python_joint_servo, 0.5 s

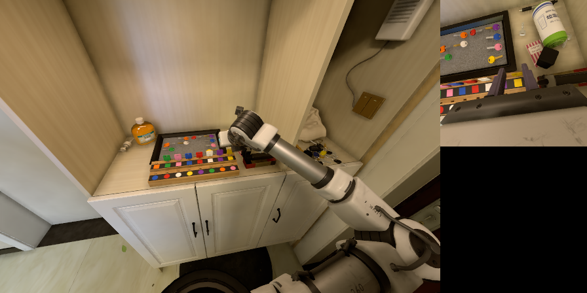R joints 88 90 -66 129 -104 77 42, 707 -156 104, 68 -2 -74, -1 -100 1, 34. Torso joints 686. Base. Head -12 38. Camera 254 -18 457, 77 -17 -61, -21 -98 0
arm.servo_j([1.531, 1.563, -1.155, 2.244, -1.821, 1.350, 0.734])
arm.gripper.move(0.034)
torso.move(0.686)
base.move(0.000, 0.000, 0.000)
head.move(-0.212, 0.662)

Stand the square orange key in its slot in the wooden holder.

arm.servo_j([1.348, 1.653, -1.164, 2.056, -1.632, 1.392, 0.364])
head.move(-0.213, 0.662)
